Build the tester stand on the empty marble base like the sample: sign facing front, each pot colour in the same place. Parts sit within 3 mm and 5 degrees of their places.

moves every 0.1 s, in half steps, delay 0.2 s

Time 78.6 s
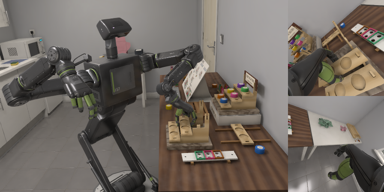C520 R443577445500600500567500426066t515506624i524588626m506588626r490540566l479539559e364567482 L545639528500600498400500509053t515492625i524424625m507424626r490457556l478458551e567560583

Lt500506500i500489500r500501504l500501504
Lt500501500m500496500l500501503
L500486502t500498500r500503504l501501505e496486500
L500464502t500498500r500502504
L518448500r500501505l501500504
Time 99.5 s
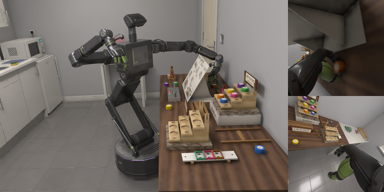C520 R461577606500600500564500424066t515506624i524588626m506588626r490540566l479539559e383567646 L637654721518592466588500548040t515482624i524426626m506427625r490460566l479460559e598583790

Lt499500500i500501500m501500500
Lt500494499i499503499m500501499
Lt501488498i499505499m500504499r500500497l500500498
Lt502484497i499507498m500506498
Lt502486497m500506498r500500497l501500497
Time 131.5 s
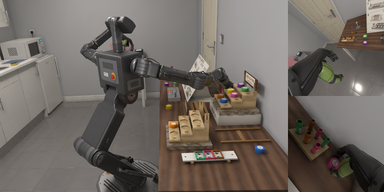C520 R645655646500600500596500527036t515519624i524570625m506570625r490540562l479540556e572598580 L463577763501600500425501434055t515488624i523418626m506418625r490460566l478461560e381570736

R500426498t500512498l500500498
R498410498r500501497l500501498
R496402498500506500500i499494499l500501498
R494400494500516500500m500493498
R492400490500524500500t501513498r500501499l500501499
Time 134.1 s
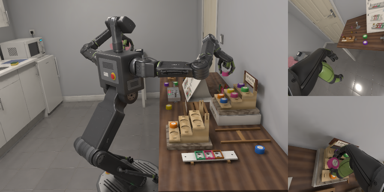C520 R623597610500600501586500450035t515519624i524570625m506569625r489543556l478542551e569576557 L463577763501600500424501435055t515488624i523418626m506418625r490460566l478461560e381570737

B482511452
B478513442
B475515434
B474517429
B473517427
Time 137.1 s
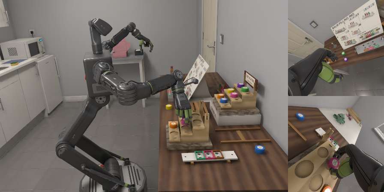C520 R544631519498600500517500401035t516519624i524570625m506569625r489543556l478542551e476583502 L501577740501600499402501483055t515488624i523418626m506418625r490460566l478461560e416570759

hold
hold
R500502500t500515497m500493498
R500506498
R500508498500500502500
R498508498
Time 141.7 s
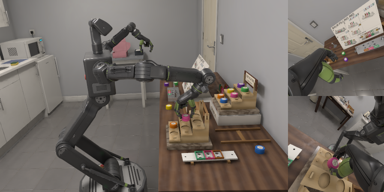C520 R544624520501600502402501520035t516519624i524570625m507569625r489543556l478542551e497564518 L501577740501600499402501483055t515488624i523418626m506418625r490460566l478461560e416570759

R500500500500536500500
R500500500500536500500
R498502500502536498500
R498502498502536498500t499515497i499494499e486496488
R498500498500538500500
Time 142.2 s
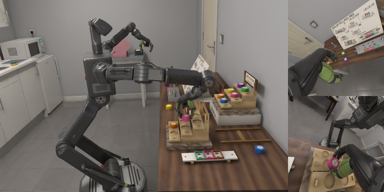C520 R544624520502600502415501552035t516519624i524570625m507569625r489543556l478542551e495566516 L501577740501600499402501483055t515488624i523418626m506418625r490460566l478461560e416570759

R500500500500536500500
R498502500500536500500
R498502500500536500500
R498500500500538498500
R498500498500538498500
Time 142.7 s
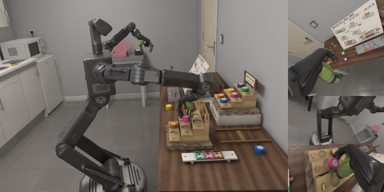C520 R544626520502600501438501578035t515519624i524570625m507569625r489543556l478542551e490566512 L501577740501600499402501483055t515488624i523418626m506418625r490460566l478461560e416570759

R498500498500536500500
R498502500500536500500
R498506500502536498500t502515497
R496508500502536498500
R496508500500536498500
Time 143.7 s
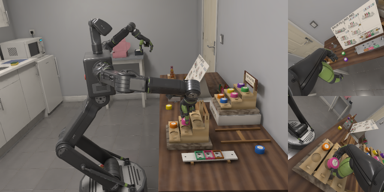C520 R544629520503600499501501600035t516520624i524570625m507569625r489543556l478542551e474570501 L501577740501600499402501483055t515488624i523418626m506418625r490460566l478461560e416570759

R498506500
R498502500500502500500
hold
hold
R498498500
R498502500
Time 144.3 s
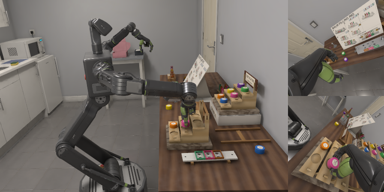C520 R544631519504600498508501600035t516520624i524570625m507569625r489543556l478542551e472571500 L501577740501600499402501483055t515488624i523418626m506418625r490460566l478461560e416570759

R498508502502500500500
R500510502
R500510502502500500500
R498508502
R498506500
R498504500
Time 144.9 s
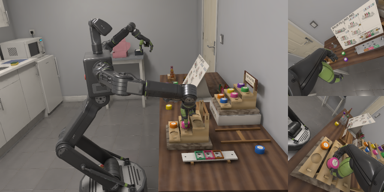C520 R544634520503600500508500600035t516520624i524570625m507569625r489543556l478542551e472572500 L501577740501600499402501483055t515488624i523418626m506418625r490460566l478461560e416570759

R498504500
R498504500
R500504500
hold
hold
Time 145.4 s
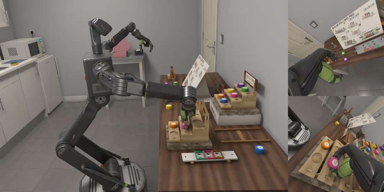C520 R544636520503600500507500600035t516520624i524570625m507569625r489543556l478542551e473572500 L501577740501600499402501483055t515488624i523418626m506418625r490460566l478461560e416570759

R498500500t500511498i499495499m500494498
Rt500504500i500498500m500498500
Rt500499500i500501500m500501500
Rt500497500i500503500m500503500
Rt500496500i500505500m500505500
Rt500486500i500516500m500517500r500498504l501498503
Rt500491500i500513500m500514500r500499504l500499503
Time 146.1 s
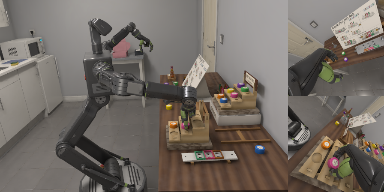C520 R544636520503600500507500600042t516516624i524573626m507573625r489543556l478542551e473572500 L501577740501600499402501483055t515488624i523418626m506418625r490460566l478461560e416570759

Rr500498507l501498505
Ri499502500m500502500r500500504l500499503
Rr500500503
R500494500r500500502l500500502
R500474500t499501500r500500502
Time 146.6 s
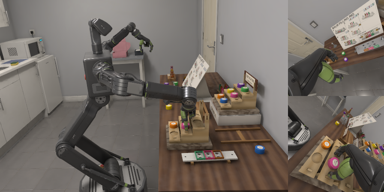C520 R544636520503600500508500600064t516507624i524586626m507586626r490541563l478540556e473572500 L501577740501600499402501483055t515488624i523418626m506418625r490460566l478461560e416570759

R502448502r500500502
R510426506502508502500l501500501
R524416510500518502500r500499501l501500501
R548422519500526502500
R569442527500532502500l500500501
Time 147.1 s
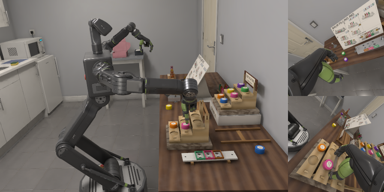C520 R547622521503600500514499599063t515508624i524586626m507586626r490541565l479539559e473569500 L501577739501600499402501483055t515488624i523418626m506418625r490460566l478461560e416570759

R585464534500536502500
R589480536500536500500
R591492536500536500500
R589504534500536500500
R585518534500536500500
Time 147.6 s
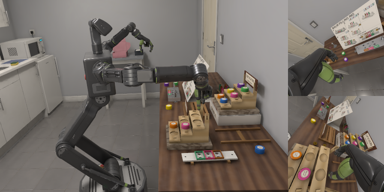C520 R569613529501600500545500589063t515508624i523586626m507586626r490540566l478539559e487564510 L501577740501600499402501483055t515488624i523418626m506418625r490460566l478461560e416570759

R581532532500536500500
R567550525500534500500
R548564519500528500500
R526560509500518498500
R508546502500508498500
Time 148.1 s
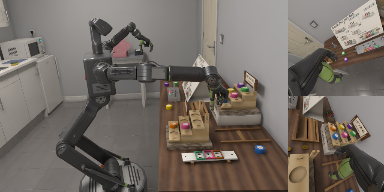C520 R589624537499600501570500571063t515508624i523586626m507586626r490540566l478539559e501567522 L501577740501600499402501483055t515488624i523418626m506418625r490460566l478461560e416570759

R500524498
hold
hold
hold
B500498501
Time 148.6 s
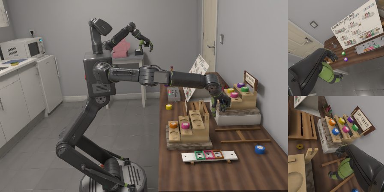C520 R590630537500600501572500569063t515508624i523586626m507586626r490540566l478539559e502571523 L501577740501600499402501483055t515488624i523418626m506418625r490460566l478461560e416570759

B499492503
B498483506
B496474509
B495466512
B494458515
B493452517
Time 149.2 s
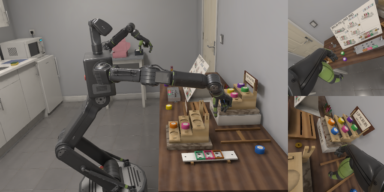C520 R592630533500600500571500571063t515508624i523586626m507586626r490540566l478539559e505571515 L499577734501600499402501480055t515488624i523418626m506418625r490460566l478461560e413570748

B492447519
B492442521
B492439522
B492435523
B492434524
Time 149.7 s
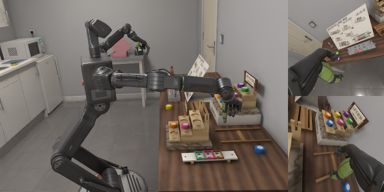C520 R600630517500600500566500575063t515508624i523586626m507586626r490540566l478539559e514571492 L492577710501600499404501474055t515488624i523418626m506418625r490460566l478461560e406570718

B491434524
B491436523
B492440522
B493444520
B493447519
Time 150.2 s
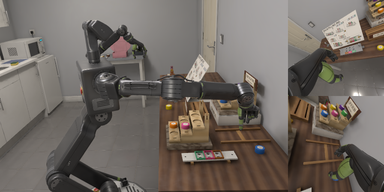C520 R611631497499600501559500581063t515508624i523586626m507586626r490540566l478539559e528571465 L487577680501600500406501465055t515488624i523418626m506418625r490460566l478461560e400570681

B493452517
B494459515
B495467512
B496475509
B498485506
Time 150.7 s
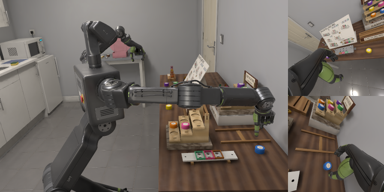C520 R621631483499600501553500585063t515508624i523586626m507586626r490540566l478539559e539570448 L485577658501600500409501459055t515488624i523418626m506418625r490460566l478461560e398570655

B499493503
hold
hold
hold
hold
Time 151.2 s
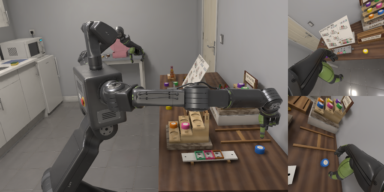C520 R623630482499600500552500585063t515508624i523586626m507586626r490540566l478539559e541570445 L484577654501600499409500458055t515488624i523418626m506418625r490460566l478461560e397570651

hold
hold
hold
hold
R502510514
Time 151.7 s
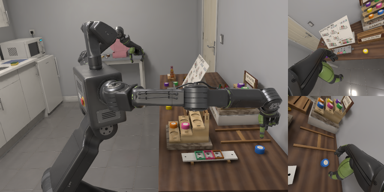C520 R623630481499600501552500585063t515508624i523586626m507586626r490540566l478539559e541571445 L484577654501600500409501458055t515488624i523418626m506418625r490460566l478461560e398570651

R504524524
R504542524500498500500
R502554514
R500550506
R498536502
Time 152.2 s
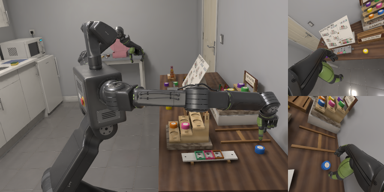C520 R624639486499600500551500586063t515508624i523586626m507586626r490540566l478539559e543575449 L484577654501600499409501458055t515488624i523418626m506418625r490460566l478461560e398570651

R498516500500500498500
hold
hold
R498522498t500505500i500496500m500495500
R498544498498498500500
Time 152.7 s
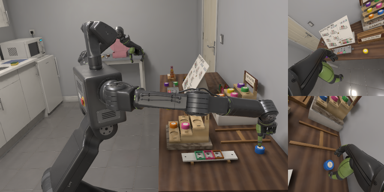C520 R624644486500600500551500586063t515508624i523586626m507586626r490540566l478539559e543578450 L484577654501600500409501458055t515488624i523418626m506418625r490460566l478461560e398570651

R498548498t500505500m500495500
R498538500t500504500i500496500m500495500
R498522500t500504500i500496500m500495500
Rt500504500i500495500m500494500
Rt500504500i500495500m500494500
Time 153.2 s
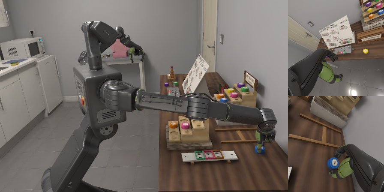C520 R624655486500600499551501586049t515515624i523580626m507578626r490540566l478539559e544585454 L485577654501600500409501458055t515488624i523418626m506418625r490460566l478461560e398570651

Rt500504500i500494500m500494500
Rt500504500i500494500m500494500
Rt500504500i500494500m500494500
Rt500499500i500494500m500500499
R498498498i500493500
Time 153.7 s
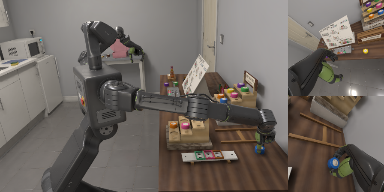C520 R624655486500600499551501586037t515519625i523571626m507571626r490540566l478539559e544585454 L484577654501600500409501458055t515488624i523418626m506418625r490460566l478461560e398570651

Rt500506499i500497499m500496499
Rt501514498i500497499m499493499r500500498l501500498
Rt501515498m499493499r500500497
Rt501513498i499496499l501500497
R498494500i499495498r500500497
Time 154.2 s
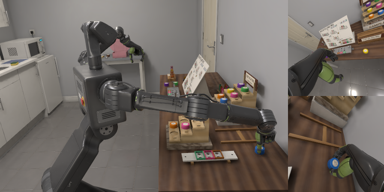C520 R624655486500600499551501586035t515519624i524569626m506569626r490540564l479539558e544585454 L484577654501600500409501458055t515488624i523418626m506418625r490460566l478461560e398570651

R498474500i499494498m500493498r500500497l501500498
R496450498500496500500l500500498
R486428496500486500500t501513498r500500497l500500498
R476418496500476500500l500500498
R470424495500468500500t501514497m500492497r500501497l500501498
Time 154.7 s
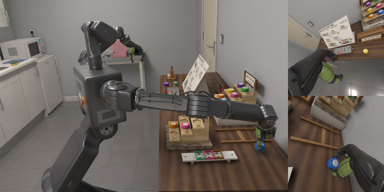C520 R623646486500600499547501588035t515519625i524569625m506569626r490540560l479540554e543579450 L484577654501600500409501458055t515488624i523418626m506418625r490460566l478461560e398570651

R468442495500466502500t501515497i499493499l500501498
R468456495500464502500t501516497
R466464495500464500500r500501499l500501499
R464468495500464500500t500516497l500501499
R462468493500464500500
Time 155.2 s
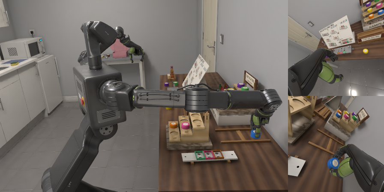C520 R615631485500600499516501599035t515519624i524569626m506569625r490541557l478541552e542573447 L484577654501600499409501458055t515488624i523418626m506418625r490460566l478461560e398570651

R458472495500464502500r500501499
R458474495500464502500
R456478495500464502500
R456478495500464500500
R454480497500464500500
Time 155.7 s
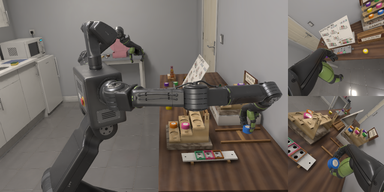C520 R604624483500600499483501598035t515519624i524569626m506569625r490542556l478542551e541570444 L484577654501600500409501458055t515488624i523418626m506418625r490460566l478461560e398570651

R454482497500464502500
R454484499500464502500e492486492
R452484501500464500500
R452486501500464500500
R452488501500464502500
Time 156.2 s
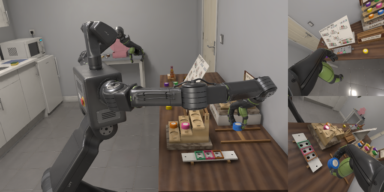C520 R592620483501600499451501587035t515519624i524569626m506569625r490542556l478542551e538566440 L484577654501600499409501458055t515488624i523418626m506418625r490460566l478461560e398570651

R452490503500464502500
R452490505500464500500
R452490507500464500500
R452492509500464500500
R454492511500464502500
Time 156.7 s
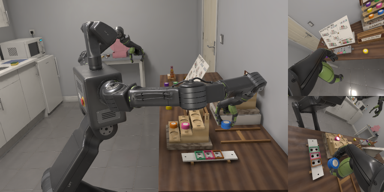C520 R580617484501600499424501565035t515519624i524569626m506569625r490542556l478542551e536565437 L484577654501600500409501458055t515488624i523418626m506418625r490460566l478461560e398570651

R454494513500464502500
R454494515500464500500
R454496515500464500500
R456496517500464502500
R458496519500464502500e504490510
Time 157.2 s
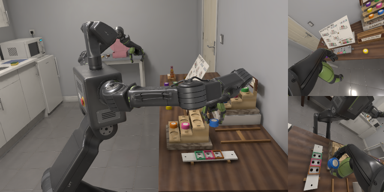C520 R568616488501600500407501536035t515519624i524569626m506569625r490542556l478542551e536564436 L484577654501600499409501458055t515488624i523418626m506418625r490460566l478461560e398570651

R458498523500464500500e504486512
R458498523500464500500
R458500523500464502500
R459498525500464502500
R461500525500466500500
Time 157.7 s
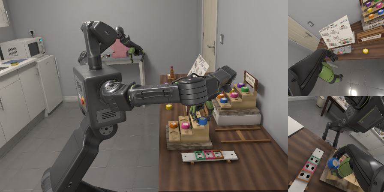C520 R557616495501600500400501502035t515519624i524569626m506569625r490542556l478542551e537562440 L484577654501600499409501458055t515488624i523418626m506418625r490460566l478461560e398570651

R461502527502464500500
R461504529502464500500
R463504529500464500500
R465506529500464500500
R465508529500464502500t500515497m500491497r499501500
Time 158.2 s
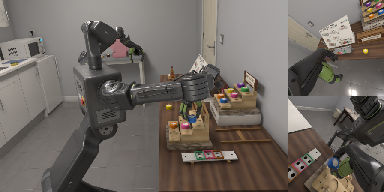C520 R547617503501600500405501469035t515519624i524569626m506569625r490542556l478542551e541561447 L484577654501600499409501458055t515488624i523418626m506418625r490460566l478461560e398570651

R465510529500464502500
R467512529500466500500
R469514529500466500500
R469518529502464500500e509494548
R469526531502464500500e509500552
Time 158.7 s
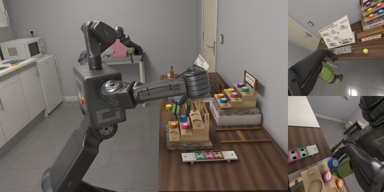C520 R538620512501600500420501440035t515519624i524569626m506569625r489543556l478542551e544561459 L484577654501600499409501458055t515488624i523418626m506418625r490460566l478461560e398570651

R467536531500464500500
R469554529500470500500
R476566523502476500500
R486562512502486500500
R494544502500494500500
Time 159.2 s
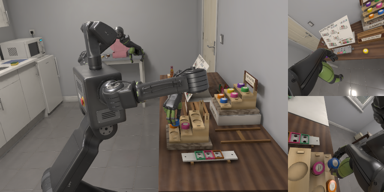C520 R530633521500600501442501419035t515519624i524569626m506569625r489543556l478542551e547566472 L484577654501600499409501458055t515488624i523418626m506418625r490460566l478461560e398570651

R498522498
hold
hold
R500498498
hold
R500502496502500500500
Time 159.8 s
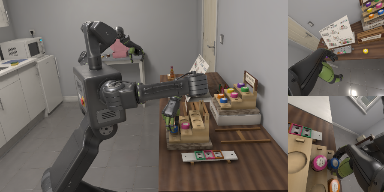C520 R530639521500600501444501417035t515519624i524569626m506569625r489543556l478542551e547569474 L484577654501600499409501458055t515488624i523418626m506418625r490460566l478461560e398570651

R500506494502500502500
R502508494502500504500
R502508496502500504500
R500508498
R498508498
R498506498
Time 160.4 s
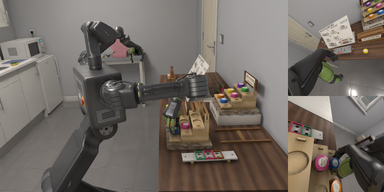C520 R530641521498600502444500417035t515519624i524569626m506569625r489543556l478542551e547571473 L484577654501600499409501458055t515488624i523418626m506418625r490460566l478461560e398570651

R500506498
R500504498
R498502498
hold
R500500496
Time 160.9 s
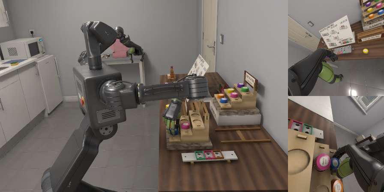C520 R530643521498600502444500417035t515519624i524569626m506569625r489543556l478542551e547572474 L484577654501600499409501458055t515488624i523418626m506418625r490460566l478461560e398570651

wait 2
Rt501512498i499495499m500493497
Rt500504499i500498499m500497499
Rt500499500i500501500m500501500
Rt500497500i500503500m500503500
Rt500496500i500505500m500505500
Rt500486500i500517500m500518500r500499502l501498502
R498498498t501490500i500514500m500514500r500498506l501497503
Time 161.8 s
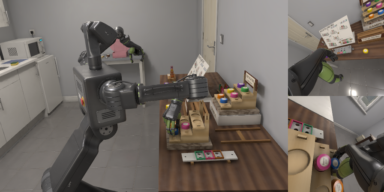C520 R530644521498600502444501417041t514516624i524572625m506572625r489543556l478542551e547572474 L484577654501600499409501458055t515488624i523418626m506418625r490460566l478461560e398570651

Rt501495500r500499504l501498505
hold
Rr500500502
R500494498l500500502
R500474498t500501500r500500502
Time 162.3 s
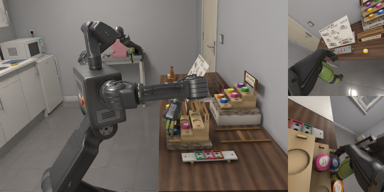C520 R530644521498600502444501417064t515507624i524586626m506586625r490541561l479539556e547572474 L484577654501600499409501458055t515488624i523418626m506418625r490460566l478461560e398570651

R500452498500498500500r500500502l500500502
R500440498502486500500r500500502e496458502
R502438498500474500500r500500502l501500502e492436512
R506444498500468498500e488430518
R510452498500466500500r500499501e486438516
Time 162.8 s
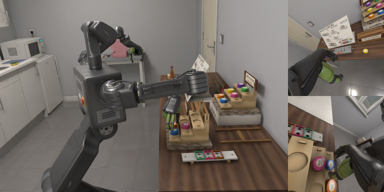C520 R530632521498600502453501412063t515508624i524586626m506586625r490541565l478539559e546563474 L484577654501600499409501458055t515488624i523418626m506418625r490460566l478461560e398570651

R514456498500464500500e486446514
R518456496500464500500e484446512
R520458496500464498500e482448510
R524458498500466498500e480450508
R530460501500466500500e478452506
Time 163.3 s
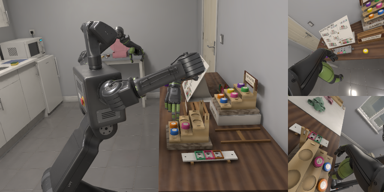C520 R535620521498600502485501401063t515508624i524586626m506586625r490540566l479539560e542547477 L484577654501600499409501458055t515488624i523418626m506418625r490460566l478461560e398570651

R534460501500464500500e478456502
R540462501500464498500e484470496
R546464503500464498500e490478494
R550466507500464500500e486472498
R554466511500464500500e484472502
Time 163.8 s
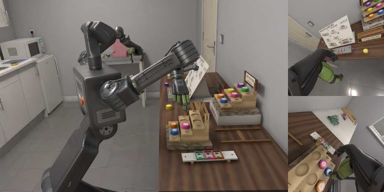C520 R545610522498600501518501402063t515508624i524586626m506586625r490540566l479539560e537537476 L484577654501600499409501458055t515488624i523418626m506418625r490460566l478461560e398570651

R558468519500464498500e490486506
R559472529502464498500e496496512
R561476547502464498500
R557478565500468498500
R544486583500476498500
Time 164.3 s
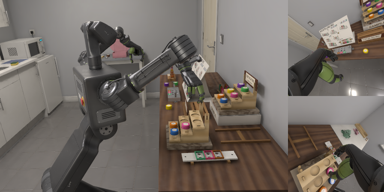C520 R561602529498600501549502413063t515508624i524586626m506586625r490540566l479539560e535534479 L484577654501600499409501458055t515488624i523418626m506418625r490460566l478461560e398570651

R534492593502482498500
R522500592502490498500
R514508584502496498500
R507520558
R501526530
